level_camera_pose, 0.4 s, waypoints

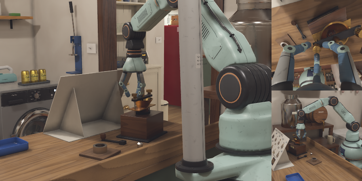R -5 265 1501, 1 100 0, 100 -1 10, 37, tips 0 -27 147, 23 13 147, -23 14 147. Base. Camera 457, 0 17 99, 100 1 0
R499566625501600500600499510037t500500500i500500500m500500500 B500500500

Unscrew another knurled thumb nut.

R499566625501600501600499510020t500507499i493496500m507495500
